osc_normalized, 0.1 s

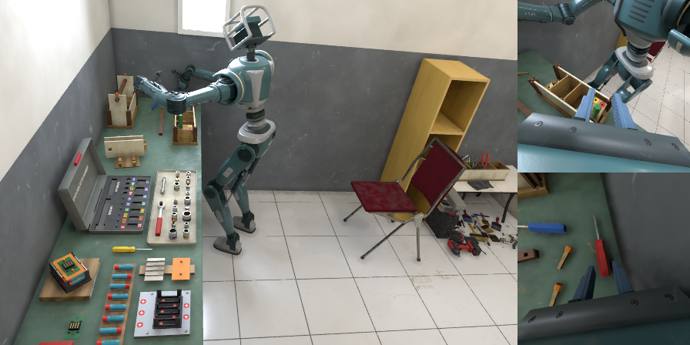R 641 -211 58, 48 17 -86, 49 -86 10, 31. L 331 259 277, -47 -73 -50, -84 54 0, 31. Base. Camera -745 1898 1143, 26 -79 -56, -92 -39 11

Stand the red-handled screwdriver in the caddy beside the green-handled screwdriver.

[0.000, 0.000, 0.000, -0.004, 0.005, 0.001, 0.43, 0.002, 0.001, -0.001, 0.000, 0.000, 0.000, 0.43, 0.000, 0.000, 0.000]
